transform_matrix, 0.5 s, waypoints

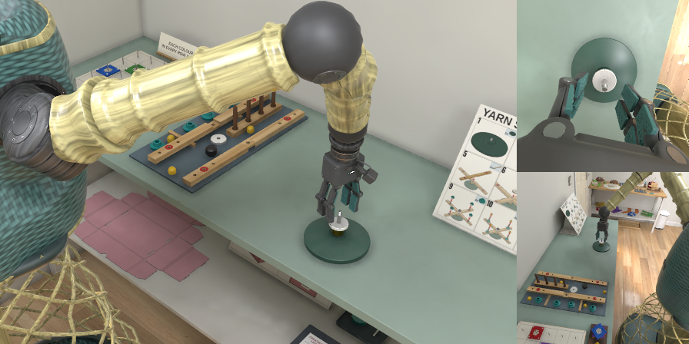R 651 -375 104, 0 0 -100, -100 5 0, 59. Base. Camera -237 -1224 1109, 49 63 -60, 80 -60 2
matrix: -0.048 -0.999 0.001 0.651 -0.999 0.048 0.004 -0.375 -0.004 -0.001 -1.000 0.104; gripper: 0.059
base: 0.000 0.000 0.000

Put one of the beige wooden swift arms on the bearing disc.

matrix: -0.293 -0.956 -0.001 0.654 -0.956 0.293 0.002 -0.281 -0.001 0.002 -1.000 0.156
